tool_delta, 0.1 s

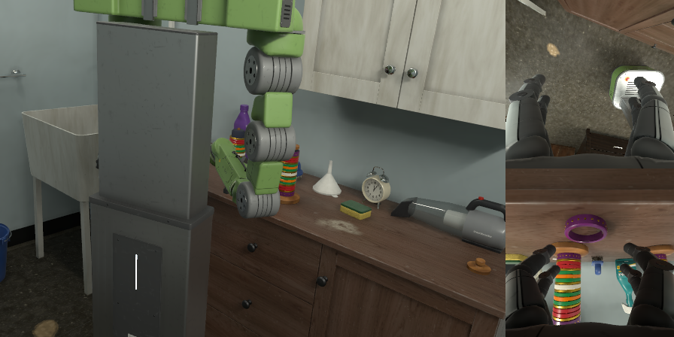R 55 587 1578, 47 64 60, -79 0 61, 101, tips 18 -58 147, 18 58 146, -18 58 146, -18 -58 146. L -454 588 1657, 0 100 0, 92 0 -39, 126, tips 18 74 147, 18 -74 147, -18 -74 147, -18 74 147. Base. Camera 646, 3 31 95, 100 -9 0

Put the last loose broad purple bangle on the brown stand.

R504499508500500500491t500507500i500494500m500494500r500506500 L500500500 B500500500
